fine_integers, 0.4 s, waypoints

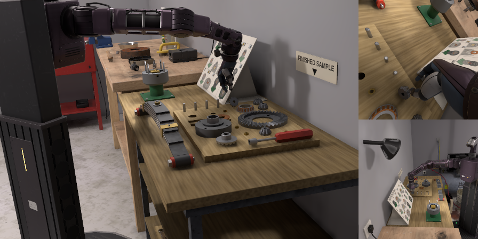R 498 -442 87, -17 -35 -92, 40 83 -39, 10, tips 13 22 104, 13 55 105, 5 36 62, -8 34 55, -18 33 50. Base. Camera -957 -1302 514, 76 58 -31, 59 -81 -7
49784,-44168,8656,-6640,-29195,5947,1048,1294,2233,10389,1329,5472,10454,501,3611,6176,-838,3393,5505,-1765,3312,4967,0,0,0

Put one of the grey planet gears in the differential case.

49349,-46505,5145,-10572,-27453,5694,1489,1233,1988,10501,1271,5899,10556,497,3623,6203,-840,3395,5590,-1800,3315,5020,-9,-10,-4
